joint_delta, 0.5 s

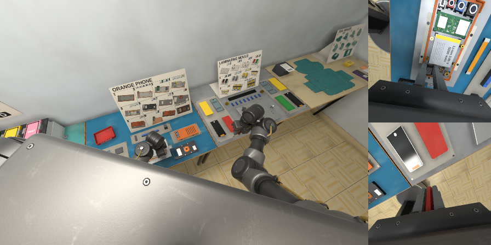R joints 26 -10 22 76 -68 -110 -150, 532 -211 141, 0 0 -100, 36 -93 0, 16. L joints -12 1 -2 102 -18 -90 -33, 326 229 29, 0 0 -100, 80 61 0, 17. Torso joints 945. Base. Camera 115 17 841, 50 13 -86, 26 -97 0

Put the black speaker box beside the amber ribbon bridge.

R500500500500500500500485 L503487517525495472486483 B500500500
